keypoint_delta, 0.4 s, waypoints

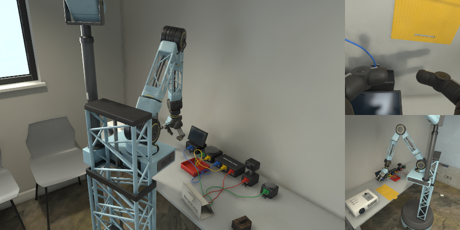R 36 858 1706, 3 97 25, -70 -16 70, 42, tips 0 -34 158, 30 125 157, 0 31 160, -30 123 159. Base. Camera 1794, 1 38 93, 100 -2 0

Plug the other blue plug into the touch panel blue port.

R459477489510495522497490520t500499500i500500500m500499500r500503497 B500500500
